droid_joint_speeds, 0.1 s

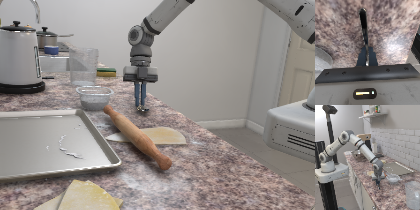R joints -20 52 84 19 57 -139, 581 254 15, -28 18 -94, -54 -84 0, 6. Torso joints 592. Camera -229 1007 309, 67 -69 -26, -70 -71 9

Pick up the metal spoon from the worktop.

[-0.03, -0.18, -0.07, -0.10, 0.15, 0.14, 1.00, 0.001]
